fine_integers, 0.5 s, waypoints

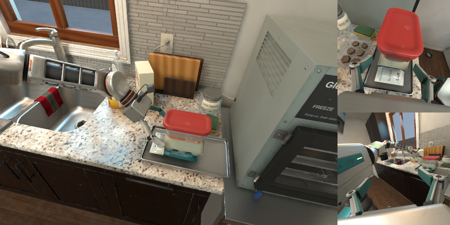R 358 -118 296, -12 99 -7, 99 12 1, 144. L 651 472 93, 53 -52 -67, -70 -71 0, 130. Camera 365 87 601, 46 61 -65, 83 -55 7
35818,-11758,29552,-11623,-13248,-10965,14389,65060,47177,9349,24215,-9999,10769,12991

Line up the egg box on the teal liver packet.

35810,-11773,29549,-11621,-13244,-10962,14400,67361,44800,5862,24213,-9991,10763,12387
